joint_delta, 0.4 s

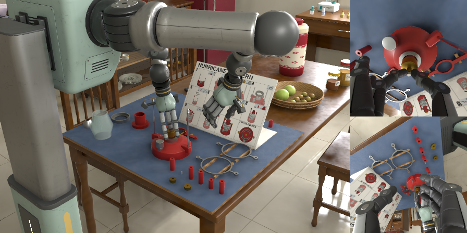R joints 99 75 -118 124 -52 0 -24, 426 -273 268, 13 35 -93, -94 35 0, 49, tips 0 -34 145, 23 32 147, 0 33 146, -23 33 147. L joints 72 16 -105 91 -62 -21 26, 470 0 126, 9 -12 -99, 71 71 -2, 5, tips 0 13 144, 23 -85 142, 0 -10 145, -23 -78 145. Torso joints 890. Base. Camera -565 -949 863, 67 60 -44, 66 -76 -3

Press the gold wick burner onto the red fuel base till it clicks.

R500500500500500500500501t500499500i500500500m500501500r500499500 L491497495488511497489495t500489496i500500500m500516493r500500500 B500500500
